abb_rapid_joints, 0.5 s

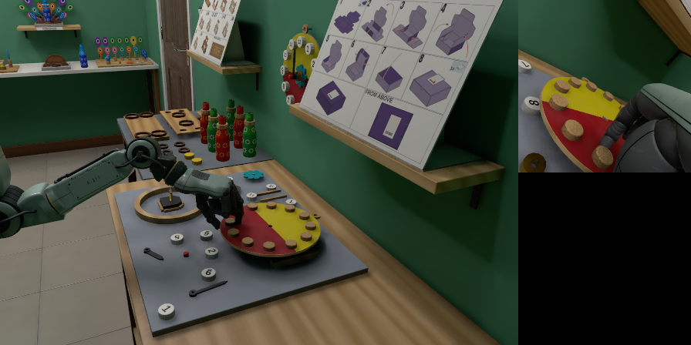R joints 46 0 117 -18 -64 19, 424 -424 73, 13 -29 -95, 39 -86 31, 20, tips 19 30 148, 21 83 150, 8 54 76, -13 51 67. Torso joints 605. Base. Camera -303 -932 610, 79 45 -42, 51 -86 2
MoveAbsJ [46.2,0.1,116.7,-17.8,-64.2,19.2], vmax, fine, tool0;
g_MoveTo 19.7;
Set_thumb [19.2,29.9,148.1];
Set_index [21.2,82.9,149.8];
Set_middle [7.9,54.3,75.9];
Set_ring [-13.4,51.4,67.1];
Set_torso [605.4];
Set_base [0.0,0.0,0.0];

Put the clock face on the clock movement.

MoveAbsJ [33.2,-6.7,127.7,-28.0,-72.1,29.7], vmax, fine, tool0;
g_MoveTo 4.8;
Set_thumb [24.2,56.8,140.1];
Set_index [24.2,55.9,140.8];
Set_middle [7.9,53.9,76.1];
Set_ring [-13.3,50.6,67.6];
